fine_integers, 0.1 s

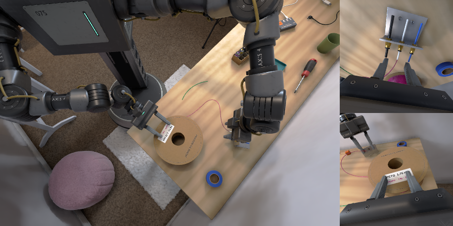R 449 309 80, 49 72 -49, 83 -56 0, 50. L 461 567 64, -6 -24 -97, 97 -23 0, 44. Camera 605 375 717, -33 -6 -94, 2 100 -7
44923,30852,7959,-20910,-11113,-12192,5027,46114,56694,6381,23338,18484,-2921,4439

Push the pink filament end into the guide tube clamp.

44956,30844,7696,-20960,-11117,-12101,5026,45983,56554,6381,24033,17645,-2988,3439
